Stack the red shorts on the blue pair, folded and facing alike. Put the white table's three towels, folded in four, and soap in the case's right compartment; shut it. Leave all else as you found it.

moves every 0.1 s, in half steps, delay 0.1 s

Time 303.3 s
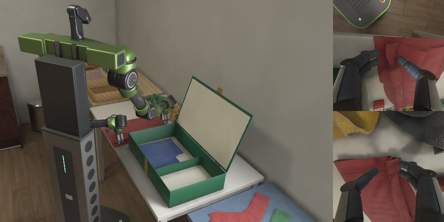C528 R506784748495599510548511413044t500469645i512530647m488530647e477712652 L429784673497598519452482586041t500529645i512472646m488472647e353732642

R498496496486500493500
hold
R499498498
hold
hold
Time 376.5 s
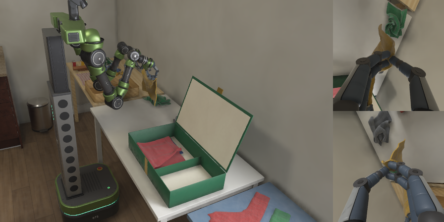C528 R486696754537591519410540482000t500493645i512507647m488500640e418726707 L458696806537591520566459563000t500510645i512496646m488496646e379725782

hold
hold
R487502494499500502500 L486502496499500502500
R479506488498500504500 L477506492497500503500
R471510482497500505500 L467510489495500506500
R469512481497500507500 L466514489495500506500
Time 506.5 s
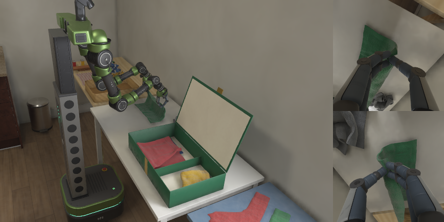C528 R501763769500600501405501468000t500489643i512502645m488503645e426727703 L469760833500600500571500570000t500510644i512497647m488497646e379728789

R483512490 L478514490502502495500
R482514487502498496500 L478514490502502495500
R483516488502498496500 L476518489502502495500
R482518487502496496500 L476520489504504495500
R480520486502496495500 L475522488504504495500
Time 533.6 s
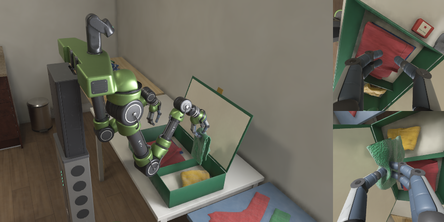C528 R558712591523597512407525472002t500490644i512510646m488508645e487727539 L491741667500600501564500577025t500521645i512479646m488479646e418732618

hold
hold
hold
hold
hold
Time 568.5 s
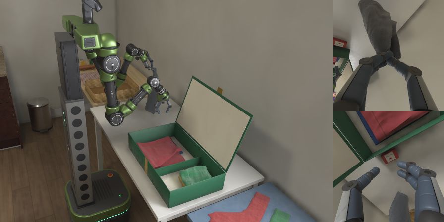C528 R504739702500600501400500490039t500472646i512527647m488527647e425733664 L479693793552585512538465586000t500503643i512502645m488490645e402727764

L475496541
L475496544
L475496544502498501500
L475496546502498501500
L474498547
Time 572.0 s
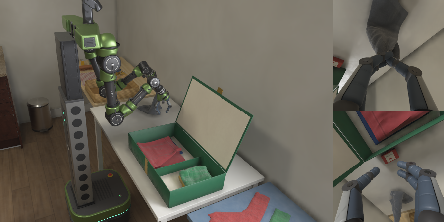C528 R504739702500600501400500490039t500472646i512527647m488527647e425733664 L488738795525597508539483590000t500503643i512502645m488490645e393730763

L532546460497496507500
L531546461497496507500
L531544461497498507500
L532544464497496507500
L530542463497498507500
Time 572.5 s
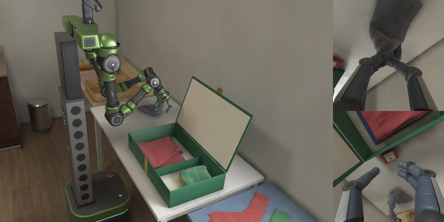C528 R504739702500600501400500490039t500472646i512527647m488527647e425733664 L495748787519598506538487592000t500503643i512502645m488490645e398728761

L529542465497498507500
L529540465497498507500
L529538465497496507500
L528538467497496507500
L528536467497498507500
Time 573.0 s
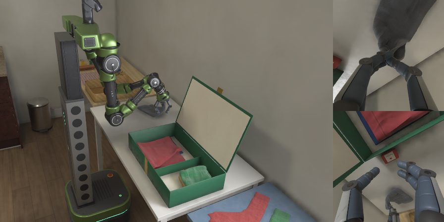C528 R504739702500600501400500490039t500472646i512527647m488527647e425733664 L501757779513599504536491593000t500503643i512502645m488490645e404726760

L528536469497498507500
L526534468497498505500
L525534470497498505500
L524532471497498505500
L523532473497498505500
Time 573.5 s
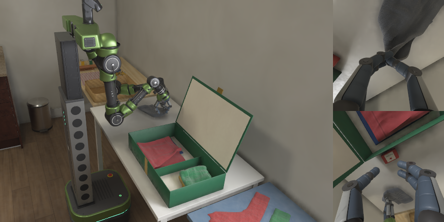C528 R504739702500600501400500490039t500472646i512527647m488527647e425733664 L507765773508600502535495594000t500503643i512502645m488490645e411723758

L523530473497498505500
L521532472497498505500
L521530474497498505500
L520530476497498505500
L520528476497498505500
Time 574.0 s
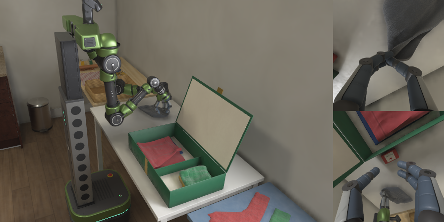C528 R504739702500600501400500490039t500472646i512527647m488527647e425733664 L512772767503600501534498594000t500503643i512502645m488490645e418719756

L520528476
L517530477
L516530479
L515530481500500500500
L516528479
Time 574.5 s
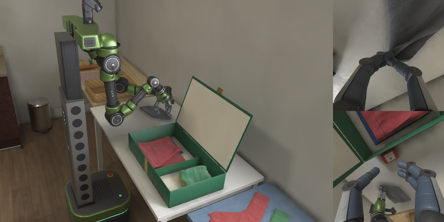C528 R504739702500600501400500490039t500472646i512527647m488527647e425733664 L517779762500600500533500594000t500503643i512502645m488490646e425715754

L515526481
L511518485
hold
hold
hold
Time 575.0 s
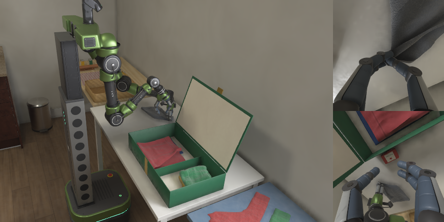C528 R504739702500600501400500490039t500472646i512527647m488527647e425733664 L520784759500600500533500594000t500503643i512502645m488490645e429711752

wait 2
Lt500476484i500519488
Lt500485490i500510493m500514493
Lt500506499i500490500m500498499
Lt500521502i500475501m500486501
Lt500524502m500482501
Lt500523503i500479502m500483502
Lt500511501m500492501
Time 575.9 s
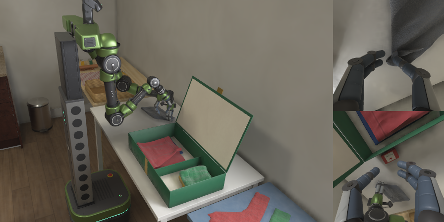C528 R504739702500600501400500490039t500472646i512527647m488527647e425733664 L520784759500600500533500594025t500522645i512481646m488478646e429711752

Lt500503500m500498500
Li500498500
Lt500499500
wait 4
L497480501
L498460499
L498444499
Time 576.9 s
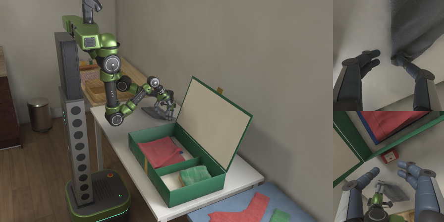C528 R504739702500600501400500490039t500472646i512527647m488527647e425733664 L520783759500600500533500594037t500528646i512474647m488473646e429711752

L498442499
L494446504500504500500
L490452508500508500500
L482454520500512500500
L473456534500516500500
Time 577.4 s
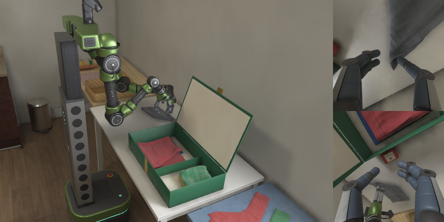C528 R504739702500600501400500490039t500472646i512527647m488527647e425733664 L520772759501600500535500594037t500528646i512474647m488473646e427713752

L463456551500518500500
L453458569500520500500
L445462582500520500500
L440466591502522501500
L442476592502522501500
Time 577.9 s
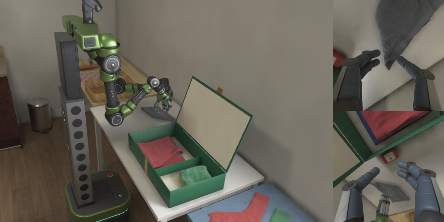C528 R504739702500600501400500490039t500472646i512527647m488527647e425733664 L513764770501600500546500589037t500528646i512474647m488473646e418719757

L447484592502522501500
L454496587500522500500
L458502582500520500500
L460512578500520500500
L463516575500518500500
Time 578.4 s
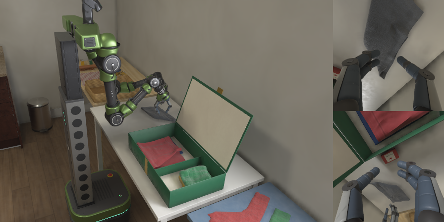C528 R504739702500600501400500490039t500472646i512527647m488527647e425733664 L502761788500600500560500580037t500528646i512474647m488473646e408725764

L465522572500518500500
L469526567500516500500
L471530564500516500500
L474532561500514500500
L476534557500514500500
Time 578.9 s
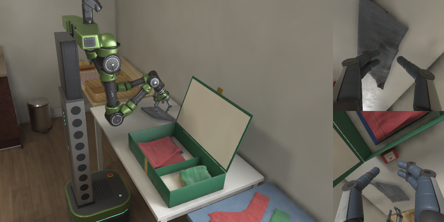C528 R504739702500600501400500490039t500472646i512527647m488527647e425733664 L496766803500600500569500572037t500528646i512474647m488473646e401727768

L478536554501512498500
L481536551501512498500
L482534544503512499500
L488524532
hold
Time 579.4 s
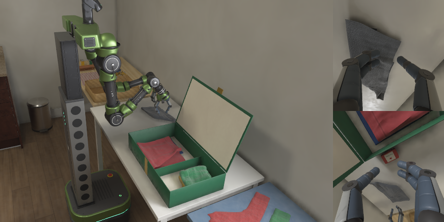C528 R504739702500600501400500490039t500472646i512527647m488527647e425733664 L491773814500600500576500565037t500528646i512474647m488473646e398728771

hold
L497500501500500500500
hold
hold
R501500516500498500500t500499500i500501500m500501500 L498500499t500498500i500502500m500501500
R506502534500496500500 L498502499500498500500t500494499i500505499m500504500
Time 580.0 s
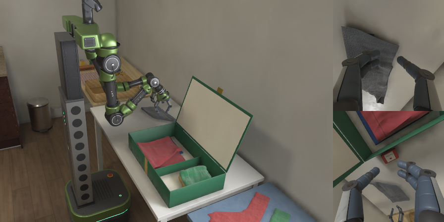C528 R504739702500600501400500490039t500472646i512527647m488527647e425733664 L491775817500600500577500564037t500528646i512474647m488473646e398728771

R511506549500494500500 L498504499t500498500i500502500m500501500
R513508554500492500500 L498504499i500499500m500501500
R514510557500492500500 L498504499500498500500t500502500i500498500
R514510559500492500500 L498504499
R515512562500492500500 L496506498498496499500t500501500
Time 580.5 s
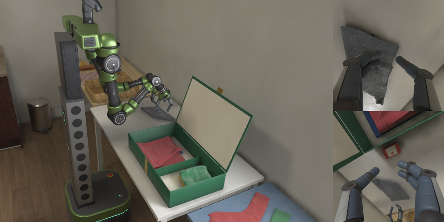C528 R506741711500600500401500486040t500471646i512528647m488528647e430732667 L491776817500600500576500565033t500525645i512475647m488475646e398728771

R518516566500490500500 L498506499
R522520567500488500500 L497508501500496500500
R525522571500488500500 L497508501
R529524571501488498500 L498508499500496500500
R529528571501488498500 L496508498
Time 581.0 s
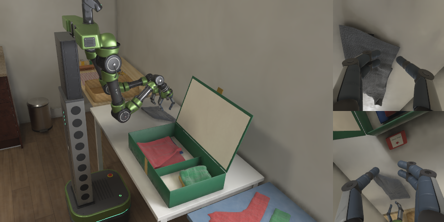C528 R511744725500600500402499479040t500471646i512528647m488528647e436731673 L490778817500600500575500566034t500526645i512475646m488475646e398728771

R533530568501488498500 L496508498500496500500
R535532567500488500500 L496508498500496500500
R537536563500488500500 L498508499
R538540561500488500500 L498510499500496500500
R537542559503488499500 L498508499
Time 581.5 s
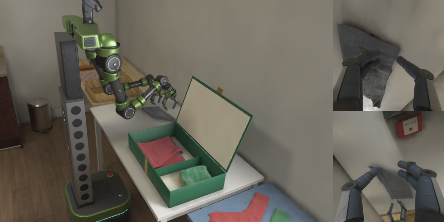C528 R518751739500600499404499471040t500471646i512528647m488528647e442728681 L490780817500600500573500568034t500526645i512475646m488475646e398728771

R536544556503488499500 L498508499500496500500
R536546552503488499500 L498506499
R536544547501488498500 L498506499500498500500
R534544542501490498500 L498506499500498500500
R532544537501490498500 L498506499
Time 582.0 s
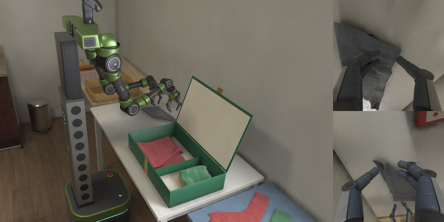C528 R526761751500600499407499463040t500471646i512528647m488528647e448725687 L490782817500600500571500570034t500526645i512475646m488475646e398728771

R529542533501492498500 L496506498500496500500
R528540530500492500500 L496504498
R529538529500492500500 L496504498
R527536523500492500500 L498504499500498500500
R517524515
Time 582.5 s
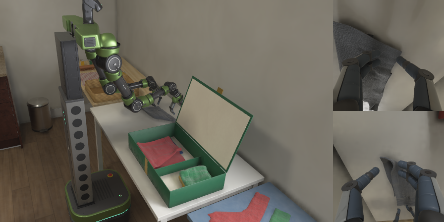C528 R532769758500600499409499458040t500471646i512528647m488528647e454721692 L490783817500600499570500571034t500526645i512475646m488475646e398728771

R508512506
hold
R498498499503500499500
hold
hold
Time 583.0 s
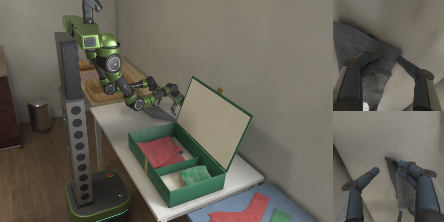C528 R535773761500600499411500455040t500471646i512528647m488528647e456720694 L490783817500600499570501572034t500526645i512475646m488475646e398728771

hold
hold
L499498497
R498498499
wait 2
R496508498 L499502497
R492520498 L499504497
R488536497 L499508497
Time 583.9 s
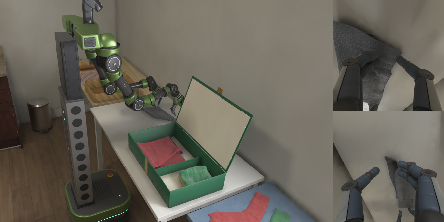C528 R535773761500600500411500455040t500471646i512528647m488528647e456720694 L490784817500600499570501572034t500526645i512475646m488475646e398728771

R486544496 L500510500
R489548495 L500510500
R493548497 L500510500
R495544496 L498510499499500502500
R497538497 L498510499
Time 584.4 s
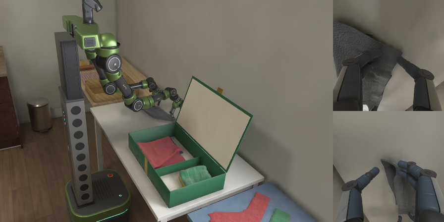C528 R533782760500600500411500455040t500471646i512528647m488528647e454721693 L490786817500600499570501572034t500526645i512475646m488475646e398728771

R497524497
hold
R498502499
hold
hold
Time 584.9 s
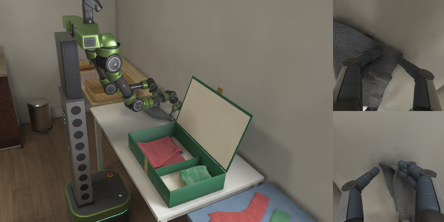C528 R533787760500600500411500455040t500471646i512528647m488528647e454721693 L490787817499600499570502572034t500526645i512475646m488475646e398727771

hold
R498500499 L498500499
R498504499 L498504499
R498506499 L498506499
R498508499 L498508499
R499508497 L499508497
R499510497 L499508497
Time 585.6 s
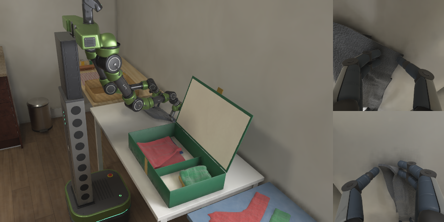C528 R533788760500600500411500455040t500471646i512528647m488528647e455720693 L490788817499600499570502572034t500526645i512475646m488475646e398727771

L499508497
hold
hold
Li500500501
Lm500499501
hold
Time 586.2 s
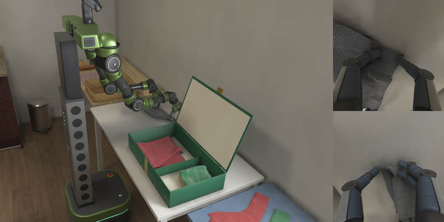C528 R533789760500600500411500455040t500471646i512528647m488528646e455720693 L490789817499600499570501572034t500526645i512475646m488475646e399727771

Rt500505500i500496500m500497501 Lt500497500i500504500m500503500
Ri500495500m500496501 Lt500496500i500505500m500505500
Rt500505500 Lt500496500i500505500
Rt500505500i500495500m500495500 Lt500496500i500505500m500505500
R498506499t500505500i500495500m500495500 Lt500496500i500505500m500505500
Rt500505500i500495500m500495500 Lt500496500i500505500m500505500
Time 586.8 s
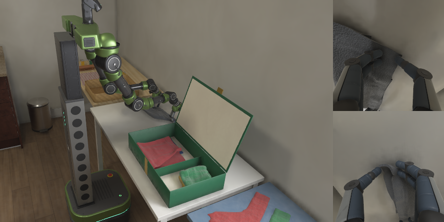C528 R532789760500600500411500455032t500476646i512523647m488526647e455720693 L490789817499600499570501572026t500522645i512479646m488479646e399727771

Rt500505500i500495500 Lt500496500i500505500m500505500
R501506498t500505500i500495500m500495500 Lt500496500i500505500m500505500
Rt500505500i500495500 Lt500496500m500505500
R501506498t500505500i500495500m500500501 Lt500496500i500504500m500505500
Rt500505500i500495500 Lt500496500i500504500m500505500
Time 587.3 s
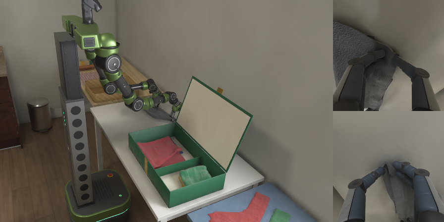C528 R532789760500600500411500455020t500483646i512517647m488523646e455720693 L490789817499600499570501572016t500517645i512484646m488484646e399727771

Rt500505500i500495500 Lt500496500i500504500m500505500
Rt500505500i500495500 L498508499t500496500i500504500m500505500
Rt500506500i500495500 Lt500496500i500504500m500505500
Rt500506500i500494500 L498506499t500496500i500504500m500505500
Rt500506499i500494499m500501500 Lt500496500i500504500m500505500
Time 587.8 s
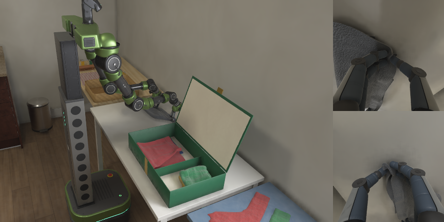C528 R533789760500600500411500455010t500490646i512511647m488523646e455720693 L490789817499600499570501572005t500512645i512489646m488491646e399727771

R499508497t500508499i500493499 Lt500495500i500504500m500505500
Rt500503499i500494499 Lt500499500i500504500m500501500
Rt500514493i500488495m500492499 Li500505500
Rt500524485i500479489m500483495 Lt500500499i500506500
Rt500532479i500473485m500476492 Li500503499
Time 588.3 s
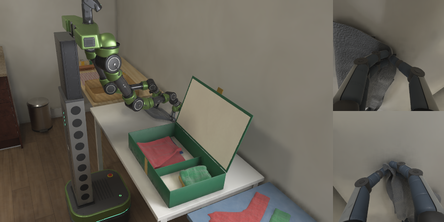C528 R533789760500600500411500455005t500493646i512509648m488522645e455720694 L490789817499600499570501572002t500511646i512492647m488492647e399727771

Rt500530480 Lt500487495i500509496m500509496
L498506499t500477488i500516491m500517492
Rm500483494 Lt500469481i500523487m500524487
R498506499 L496506498
Li500522488
hold
hold
L496508498
hold
R499508497
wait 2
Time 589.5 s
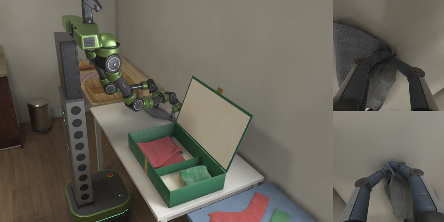C528 R533790760500600500411500455001t500495645i512510648m488516644e455720693 L490789817499600499570501572000t500509645i512494646m488494646e399727771

R498506499
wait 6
R496494498 L496494498
R495482497 L496482498
R493468497500502500500 L495468496
R491458496 L495458496
R490452493 L494454493
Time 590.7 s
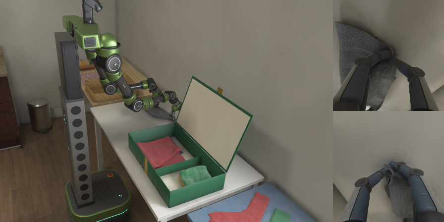C528 R532787760500600500410500455001t500495645i512510648m488516644e454721693 L490786817499600499570502572000t500509645i512494646m488494646e398728771

R490452493500502500500 L496454494
R492450494 L498452495
R491448496498504499500 L498450495
R489446495 L499446497501502498500
R487442494 L498444495
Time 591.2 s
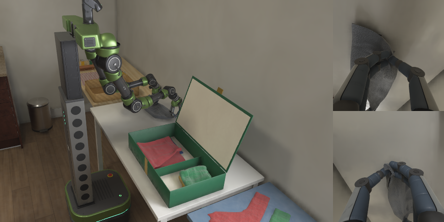C528 R530777759500600500410500457001t500495645i512510648m488516644e452722691 L490776816499600499570501572000t500509645i512494646m488494646e398728771

R488440492501504498500 L498440495
R486436492503504497500 L496438494502500496500
R486434492504504495500 L498434495503500495500
R484432491503504493500 L498434495503502493500
R483430488503506493500 L499430493503502493500
